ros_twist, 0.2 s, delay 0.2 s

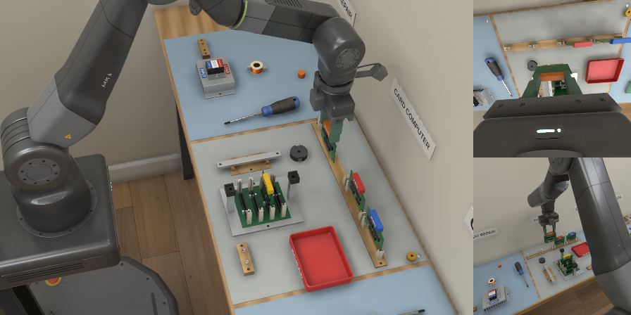R 648 -10 185, 5 0 -100, 1 -100 0, 47. Base. Camera 255 -790 1121, 15 62 -77, 97 -24 0

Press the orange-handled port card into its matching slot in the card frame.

twist: {linear: {x: -0.204, y: -0.068, z: -0.022}, angular: {x: -0.02, y: 0.06, z: 0.00}}
gripper: {position: 0.037}
cmd_vel: {linear: {x: 0.000, y: 0.000}, angular: {z: 0.00}}
